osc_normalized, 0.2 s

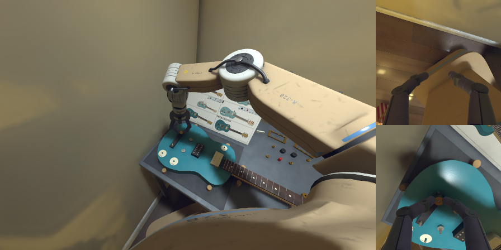R 488 -132 833, 1 0 -100, -31 -95 0, 13, tips 0 -14 145, 0 15 146. L 50 331 430, 0 0 -100, 84 -54 0, 40, tips 0 28 146, 0 -28 147. Base. Head -20 49. Camera 97 -26 1343, 62 -23 -75, -34 -94 0

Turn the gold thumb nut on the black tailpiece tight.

[0.000, -0.004, 0.001, -0.006, -0.001, -0.649, 1.00, 0.000, 0.000, 0.000, 0.000, 0.000, 0.000, 0.000, 0.000, 0.000, 0.000, 0.000, 0.000, 0.37, 0.000, 0.000, 0.000, 0.000, 0.000, 0.000, 0.000, 0.000, 0.000, 0.000, 0.000]
